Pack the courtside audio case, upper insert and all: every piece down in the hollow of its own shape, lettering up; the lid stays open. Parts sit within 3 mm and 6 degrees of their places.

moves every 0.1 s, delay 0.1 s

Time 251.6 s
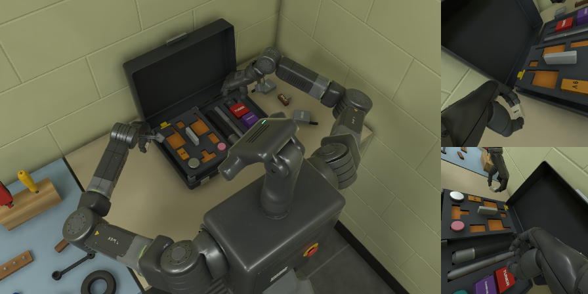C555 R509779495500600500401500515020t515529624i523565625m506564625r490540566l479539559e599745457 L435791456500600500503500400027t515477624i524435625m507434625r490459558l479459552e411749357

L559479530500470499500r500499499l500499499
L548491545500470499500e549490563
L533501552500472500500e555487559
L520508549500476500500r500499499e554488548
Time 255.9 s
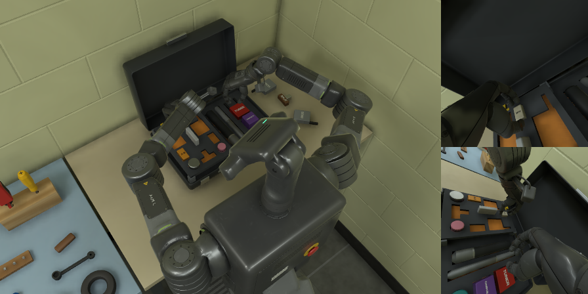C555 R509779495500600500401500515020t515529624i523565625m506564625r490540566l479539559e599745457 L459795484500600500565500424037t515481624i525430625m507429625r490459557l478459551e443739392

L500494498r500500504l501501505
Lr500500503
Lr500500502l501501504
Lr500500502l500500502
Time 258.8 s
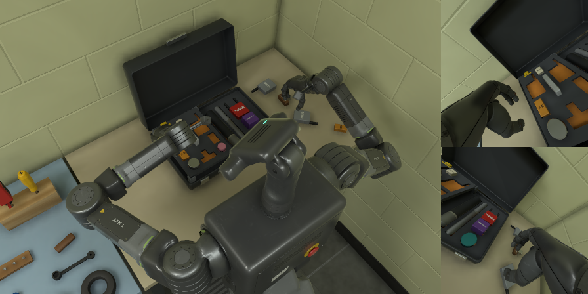C555 R568779492499600501454499589048t515515624i523578625m506578625r490540566l479539559e623771416 L454779435500600501560501420038t515480624i524427625m507427625r490460565l479461560e408736361

R575531496499534499500 L497500468
R574544496499533499500 L498501483
R567550497500530499500 L498500494
R557550497500526499500 L499500498
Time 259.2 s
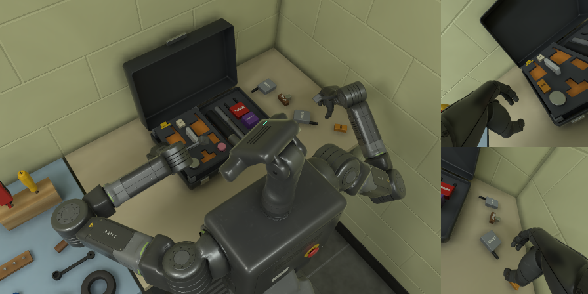C555 R595790491499600500493499600048t515515624i523578625m506578625r490540566l479539559e623777402 L454779424500600501559501420038t515480624i524427625m507427625r490460565l479461560e405737355

R536540497499517499500
R518529498499509499500
R506516499
hold
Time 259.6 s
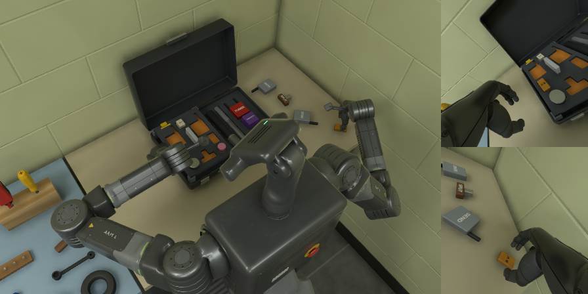C555 R613807490500600500520500598048t515515624i523578625m506578625r490540566l479539559e619783392 L454779424500600500559500419038t515480624i524427625m507427625r490460565l479461560e405737355

R499501499500501500500
hold
hold
hold
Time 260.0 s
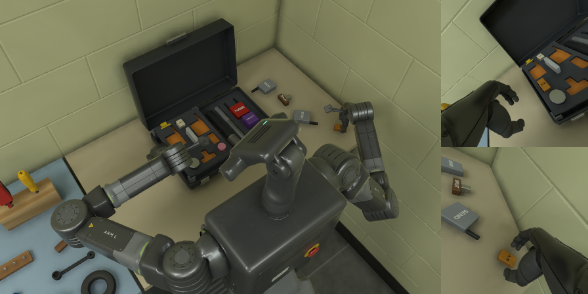C555 R613808490500600500521500598048t515515624i523578625m506578625r490540566l479539559e618783392 L454779424500600500559500419038t515480624i524427625m507427625r490460565l479461560e405737355

R499499500
R498499501 L499500500
hold
R499499501
L499500500
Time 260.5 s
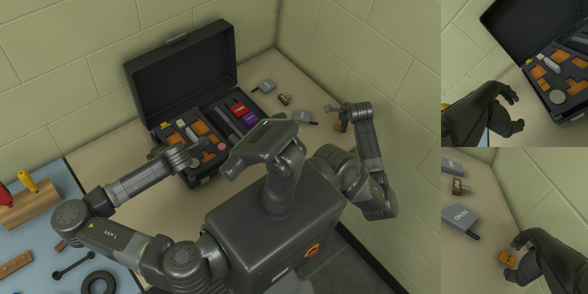C555 R613808490500600500521500598048t515515624i523578625m506578625r490540566l479539559e618783392 L454779424500600500559500419038t515480624i524427625m507427625r490460565l479461560e405737355

hold
hold
R498504499500499500500t500506500i500495500m500495500
R498509499
R498510499t500505500m500495500
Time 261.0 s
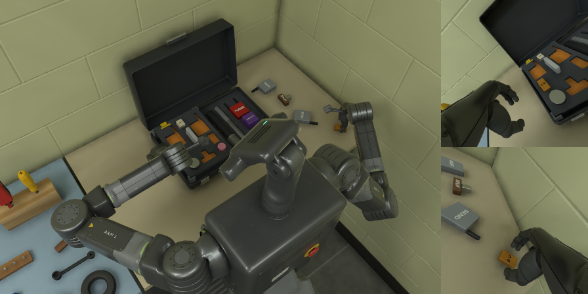C555 R612810490500600500520500598040t515520624i523574625m506575625r490540566l479539559e618783392 L454779424500600500559500419038t515480624i524427625m507427625r490460565l479461560e405737355

R499507500t500504500i500496500m500495500
R499503500t500504500i500496500m500495500
Ri500496500m500495500
Rt500504500i500496500m500495500
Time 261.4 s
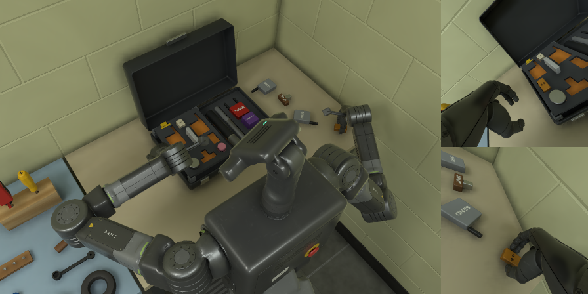C555 R612812490500600500520500598031t515524624i523570625m506569625r490540566l479539559e617784391 L454779424500600500559500419038t515480624i524427625m507427625r490460565l479461560e405737355

Rt500504500i500496500m500495500
Rt500504500i500496500m500495500
Rt500504500i500496500m500498500
Rt500499500i500496500m500501500
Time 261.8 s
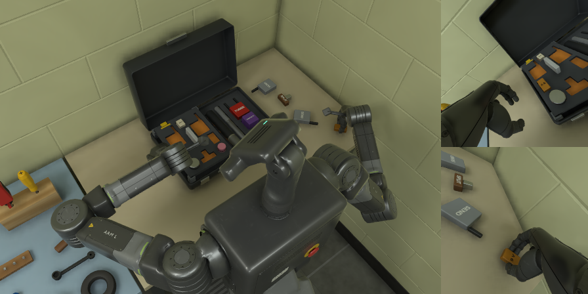C555 R612812490500600500520500598024t515526625i523566625m506565626r490540566l479539559e617784391 L454779424500600500559500419038t515480624i524427625m507427625r490460565l479461560e405737355

Rt500505499i500499500m500497499
Rt501513497i500496499m500493498r500501498l500500498
Rt502521494i499493498m500490497r500500497l501500497
Rt502521493i499492497m499491496r500500497
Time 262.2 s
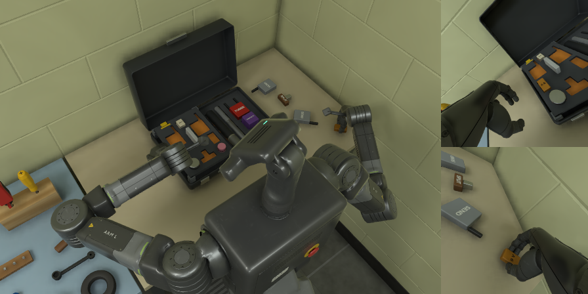C555 R612812490500600500520500598021t515528624i524565625m507564625r490540564l479539558e617784391 L454779424500600500559500419038t515480624i524427625m507427625r490460565l479461560e405737355

R498495500500499499500t502521494i499490497m499489496r500500497l501501497
R497487499r500500497
R488476498500494500500r500500497l500500498
R475465495500486500500i498490497r500500497l500500498
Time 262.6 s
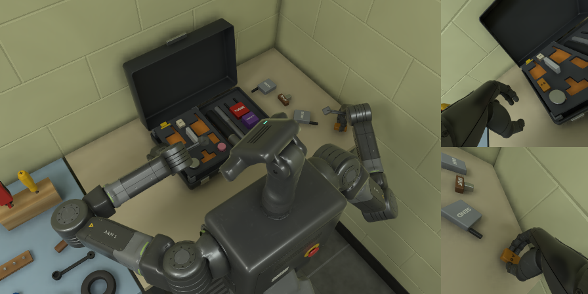C555 R611808490500600500517500599020t515528624i524564625m506564626r490540561l479540555e618783392 L454779424500600500559500419038t515480624i524427625m507427625r490460565l479461560e405737355

R458461493500477500500
R442463490500468500500r500501497l500501498
R431472488499463500500
R428485487499460500500
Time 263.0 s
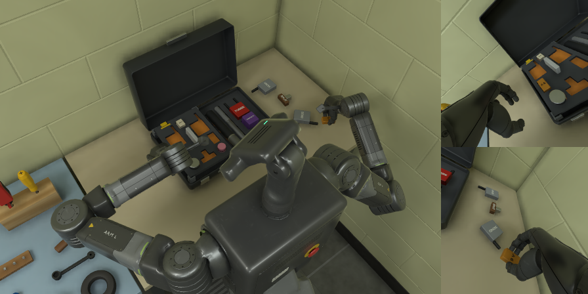C555 R589794486501600500476500597020t515528624i523564625m506564626r490541557l479540552e623778398 L454779424500600500559500419038t515480624i524427625m507427625r490460565l479461560e405737355

R428494488500460500500r499501499l500501499
R427498487500460501500 L499500500
R428499487499460501500
R427500487499460501500r500502499
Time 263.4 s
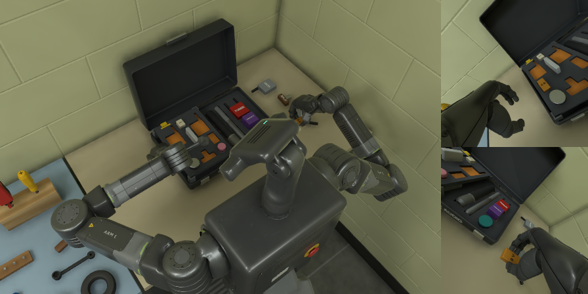C555 R560793481501600500428501569020t515528624i523564625m506564626r490542557l478541551e624773410 L454779424500600500559500419038t515480624i524427625m507427625r490460565l479461560e405737355

R427499488500459501500
R427499487500460501500e471495550
R428499487500460501500e457503548
R426500487500460501500e444508545
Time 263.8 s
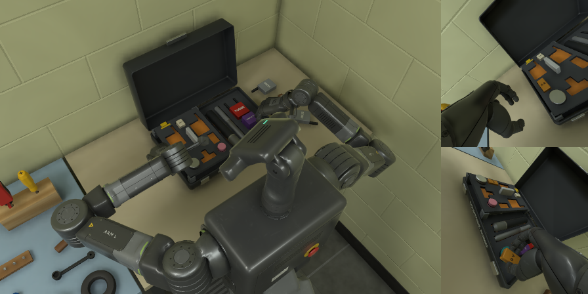C555 R535793476502600500403502526020t515528624i523564625m506564626r490543556l478542551e618770426 L454780424500600500559500419038t515480624i524427625m507427625r490460565l479461560e405737355

R427499488500460501500e434508541
R426499487499459501500
R431498487499462501500
R440498488500468501500
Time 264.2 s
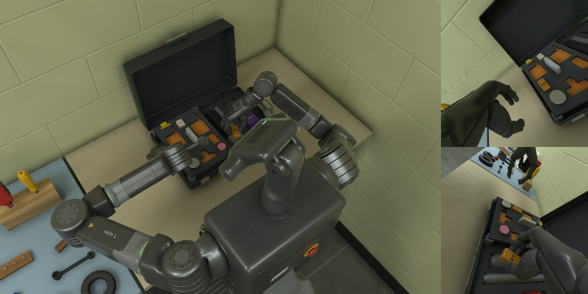C555 R502793470502600499407501464020t515528624i523564625m506564626r490543556l478542551e584772446 L453780424500600500559500419038t515480624i524427625m507427625r490460565l479461560e405737355

R456498490501476501500
R475498494500485501500
R490498497500494501500
hold
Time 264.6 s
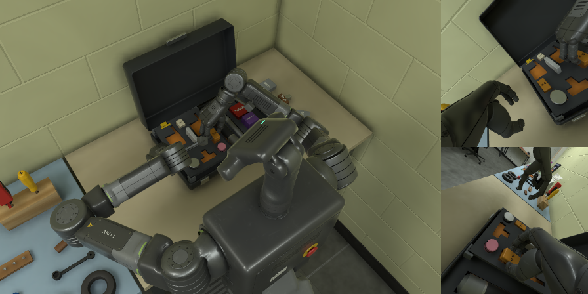C555 R489793468501600500419501442020t515528624i523564625m506564626r490543556l478542551e569770450 L453780424500600500559500419038t515480624i524427625m507427625r490460565l479461560e405737355

R500499499
hold
R500499500500500500500
R500499499
